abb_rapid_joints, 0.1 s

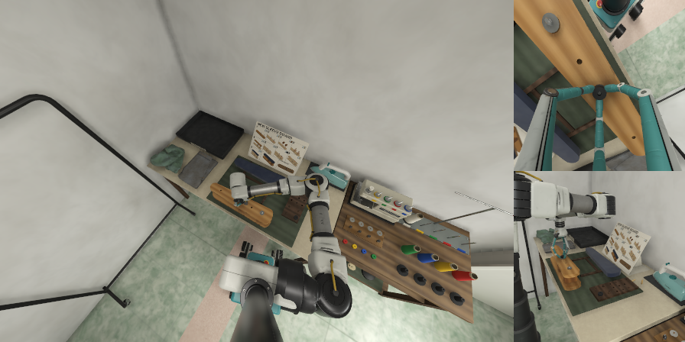R joints 81 -1 -105 105 77 -78 8, 386 194 936, 0 0 -100, -18 98 0, 22, tips 0 -17 199, 15 9 199, -15 9 199. Torso joints 483. Base. Camera 43 13 1991, 48 11 -87, 23 -97 0
MoveAbsJ [81.1,-0.6,-104.7,105.4,77.0,-78.4,8.2], vmax, fine, tool0;
g_MoveTo 21.6;
Set_thumb [0.0,-16.8,199.0];
Set_index [15.0,8.7,199.3];
Set_middle [-15.0,9.0,199.3];
Set_torso [483.3];
Set_base [0.0,0.0,0.0];

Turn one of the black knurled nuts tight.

MoveAbsJ [78.7,0.0,-102.5,105.5,75.2,-81.2,42.2], vmax, fine, tool0;
g_MoveTo 6.9;
Set_thumb [0.0,-4.1,195.0];
Set_index [1.5,-0.1,194.3];
Set_middle [-2.9,-1.3,194.3];
